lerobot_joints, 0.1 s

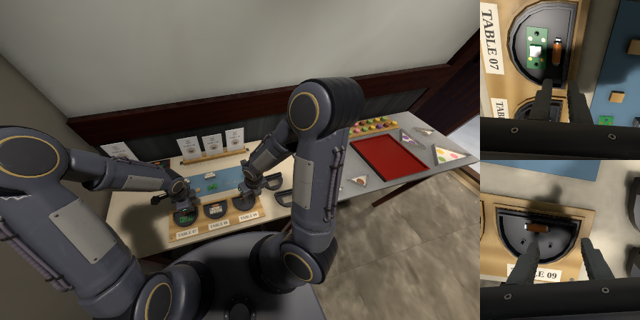R joints -26 35 -18 130 -26 22 21, 331 -149 50, 0 0 -100, 24 -97 0, 50. L joints -10 36 3 125 -40 28 -39, 351 117 50, 0 -7 -100, 100 2 0, 18. Torso joints 525. Base. Camera 44 -19 727, 58 -16 -80, -26 -97 0
{"right_j1.pos": -26.3, "right_j2.pos": 34.7, "right_j3.pos": -18.4, "right_j4.pos": 130.4, "right_j5.pos": -25.8, "right_j6.pos": 22.1, "right_j7.pos": 21.2, "right_grip.pos": 46, "left_j1.pos": -10.2, "left_j2.pos": 36.2, "left_j3.pos": 3.0, "left_j4.pos": 125.5, "left_j5.pos": -40.2, "left_j6.pos": 28.0, "left_j7.pos": -38.9, "left_grip.pos": 16, "t1.pos": 525.1, "forward.pos": 0.0, "left.pos": 0.0, "turn_left.pos": 0.0}

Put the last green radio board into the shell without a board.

{"right_j1.pos": -16.2, "right_j2.pos": 29.1, "right_j3.pos": -15.6, "right_j4.pos": 133.4, "right_j5.pos": -34.2, "right_j6.pos": 22.8, "right_j7.pos": 2.6, "right_grip.pos": 46, "left_j1.pos": -7.0, "left_j2.pos": 40.1, "left_j3.pos": 8.8, "left_j4.pos": 117.3, "left_j5.pos": -34.8, "left_j6.pos": 30.6, "left_j7.pos": -43.0, "left_grip.pos": 16, "t1.pos": 525.1, "forward.pos": -0.1, "left.pos": -0.1, "turn_left.pos": 0.0}
